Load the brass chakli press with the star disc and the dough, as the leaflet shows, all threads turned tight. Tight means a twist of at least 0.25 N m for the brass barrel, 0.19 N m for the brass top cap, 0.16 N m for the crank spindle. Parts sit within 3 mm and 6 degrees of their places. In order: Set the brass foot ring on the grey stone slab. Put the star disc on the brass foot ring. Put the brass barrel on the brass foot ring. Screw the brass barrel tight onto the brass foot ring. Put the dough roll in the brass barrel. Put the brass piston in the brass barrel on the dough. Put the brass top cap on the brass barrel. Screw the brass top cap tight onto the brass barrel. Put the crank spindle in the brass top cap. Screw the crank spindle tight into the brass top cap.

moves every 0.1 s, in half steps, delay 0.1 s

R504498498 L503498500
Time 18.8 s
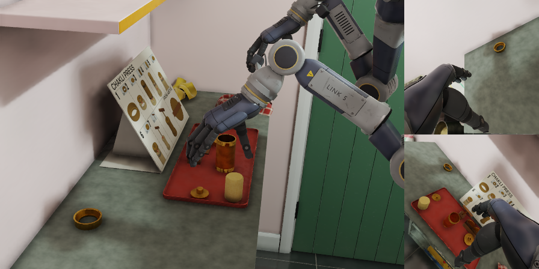C526 R553599559500600500401500486096t515488623i521606624m504606625r487607622l472604602e623607549 L514615460500600500599500514096t515512623i521394624m504394625r487393622l472396602e601602434

B502502496
L502500497 B508506485
L501500496 B516512469
R496500495 B524517455
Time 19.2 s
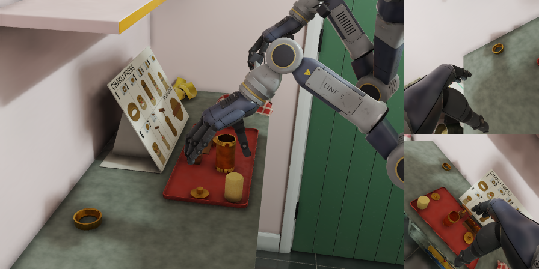C526 R555599561500600500400500490096t515488623i521606624m504606625r487607622l472604602e623607547 L511614464500600500600500510096t515512623i521394624m504394625r487393622l472396602e596602433

B530522444
B534525436
B537526431
B538526429
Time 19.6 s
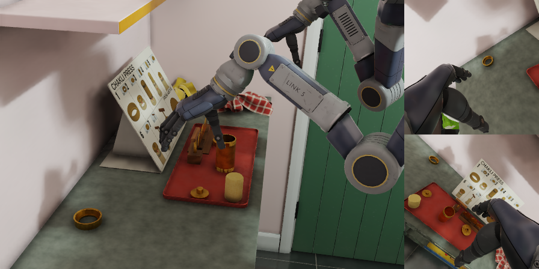C526 R557599563500600500400500506096t515488623i521606624m504606625r487607622l472604602e623607541 L498615475500600500600500494096t515512623i521394624m504394625r487393622l472396602e581602431

B537526431
B533524437
B528520446
B522515458
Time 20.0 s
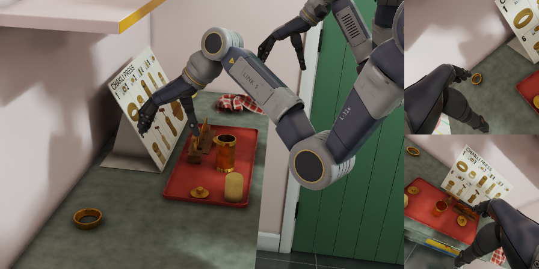C526 R561599568500600500404500526096t515488623i521606624m504606625r487607622l472604602e621607531 L486615493500600500596500474096t515512623i521394624m504394625r487393622l472396602e558602433

B514510472
B506505487
hold
hold
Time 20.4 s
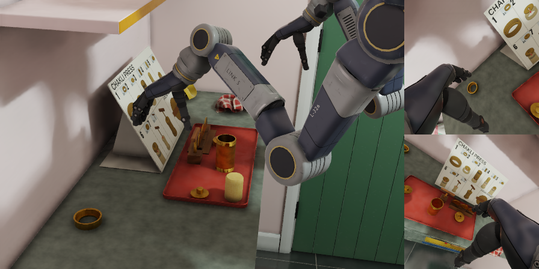C526 R563599569500600500406500533096t515488623i521606624m504606625r487607622l472604602e620607527 L482615500500600500594500467096t515512623i521394624m504394625r487393622l472396602e548602436

hold
hold
hold
R500500497 L500502497
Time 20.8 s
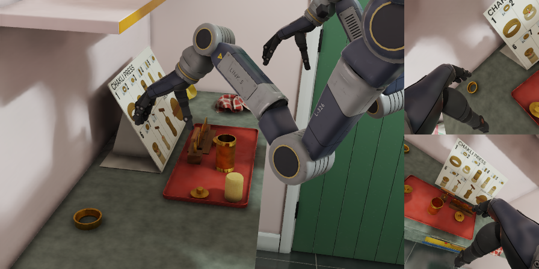C526 R564599569500600500406500533096t515488623i521606624m504606625r487607622l472604602e621607528 L483615500500600500594500467096t515512623i521394624m504394625r487393622l472396602e549602436

R502510497e500512500 L502510497e500512500
R505524496e500526500 L504522498e500526500
R502536497e500538500 L504536498e500538500
R501548498e497544490 L501548498e501542498
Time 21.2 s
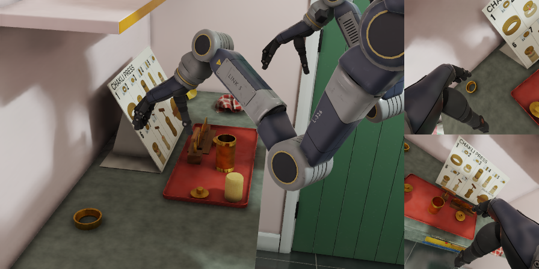C526 R564603569500600500406500533096t515488623i521606624m504606625r487607622l472604602e620610527 L483619500500600500594500467096t515512623i521394624m504394625r487393622l472396602e549604435

R501552498e495546486 L500552497e502544497
R502544497e498542496 L501544496e501542498
R501536496e500540503 L502538497e499540502
R502538497e499540502 L502538497e499540502
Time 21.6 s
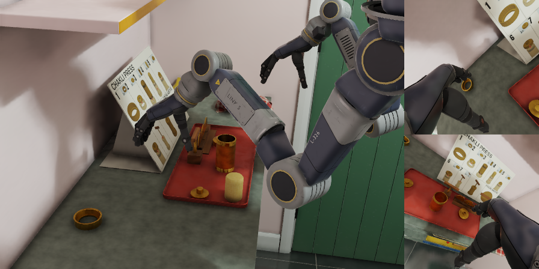C526 R563614569500600500406500533096t515488623i521606624m504606625r487607622l472604602e620620525 L483629499500600500594500467096t515512623i521394624m504394625r487393622l472396602e549614435

R502538497e500540503 L501538498e499540502
R501538498e502540504 L501538498e499540502
R501538498e502540504 L501538498e499540502
R501538498e500540503 L502538497e497540500
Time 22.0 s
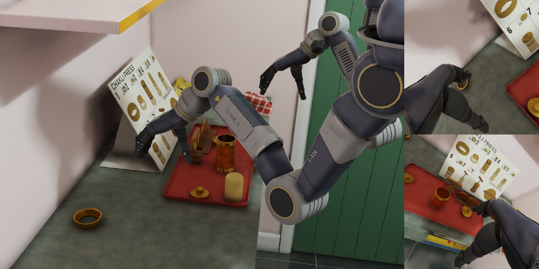C526 R564624569500600500406500533096t515488623i521606624m504606625r487607622l472604602e620631525 L483639500500600500594500467096t515512623i521394624m504394625r487393622l472396602e549625435

R502530497e503538512 L502532497e496538502
R501518496e506528519 L500520497e495530504
hold
R501500498 L501498498
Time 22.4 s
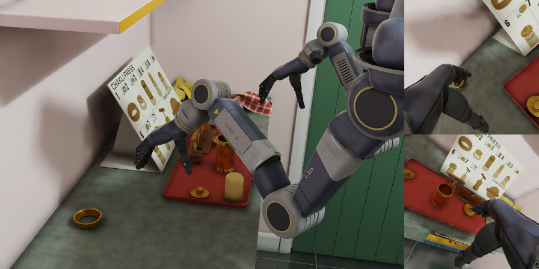C526 R563628569500600500406500533096t515488623i521606624m504606625r487607622l472604602e620636528 L483644500500600500594500467096t515512623i521394624m504394625r487393622l472396602e549631435

hold
hold
hold
L482504491500502500500t500494501i500506501m500507500r500507500l500505503
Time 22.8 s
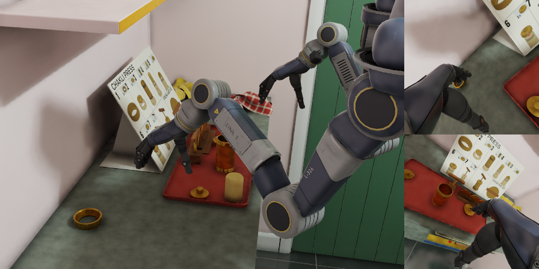C526 R564628569500600500406500533096t515488623i521606624m504606625r487607622l472604602e620636528 L483644500500600500594500467096t515512623i521394624m504394625r487393622l472396602e548631436

L458506486500504500500t500495501i500505501m500501500r500506500l500504502
L434510479500506500500t500484503i500509502m500506500r500507500l500505503
L417514474500508500500t500494500i500505500m500505500r500505500l500503502
L409520472502506501500m500505500l500502501
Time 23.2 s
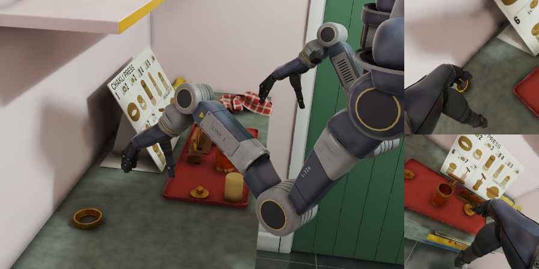C526 R564628569500600500406500533096t515488623i521606624m504606625r487607622l472604602e620636528 L472646497501600499593499464086t515502625i521402626m504399625r488400622l472402606e545629436

L405522470502506501500t500503499i500500499m500501500r500503500
L405526470502506501500t500488501i500506501m500505500
L407530471502506501500t500501500i500501500m500503500
L416536476502506501500i500499500m500502500
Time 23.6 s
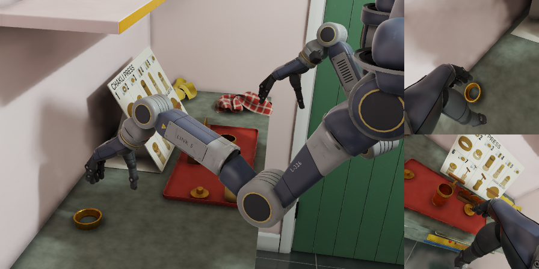C526 R563628569500600500406500533096t515488623i521606624m504606625r487607622l472604602e620636528 L451652491501600500591499459075t515496625i521407626m504404625r488404622l472404606e536625436

L427540478500506503500
L450540483500504503500
L476536489
L494522495502502501500
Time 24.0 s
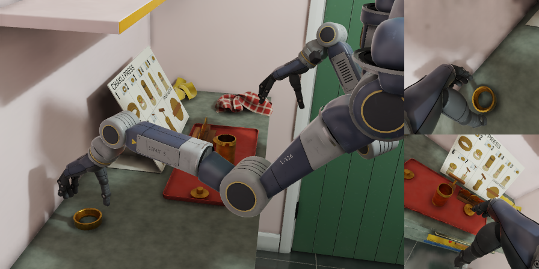C526 R563628569500600500406500533096t515488623i521606624m504606625r487607622l472604602e620636528 L437660487501600500590499456082t515502624i521405626m504405625r488404622l472404606e527618436

hold
L501500498
hold
hold
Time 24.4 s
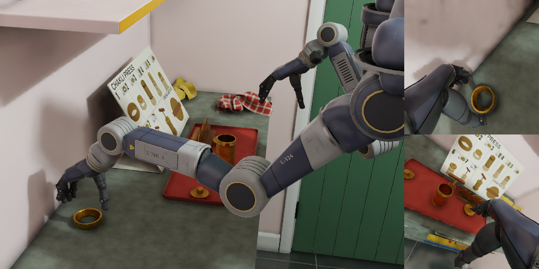C526 R564628569500600500406500533096t515488623i521606624m504606625r487607622l472604602e620636528 L437662487500600500589500455082t515502624i521405626m504405625r488404622l472404606e527618436

hold
hold
R502498497 L504496498
R504498495
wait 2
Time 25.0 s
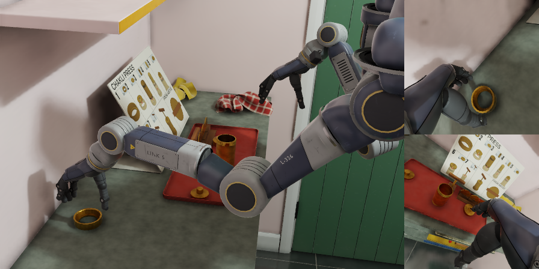C526 R564628569500600500406500533096t515488623i521606624m504606625r487607622l472604602e620636527 L437662487500600500589500455082t515502624i521405626m504405625r488404622l472404606e527618436

hold
L498512499498490499500
L496524502497482500500
L496528502499486502500
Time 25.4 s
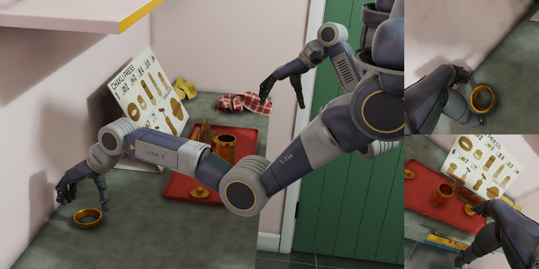C526 R564628569500600500406500533096t515488623i521606624m504606625r487607622l472604602e620637527 L436664487501600500591499460082t515502624i521405626m504405625r488404622l472404606e527618436

L500528500
L502528497
L502530497
L502526497
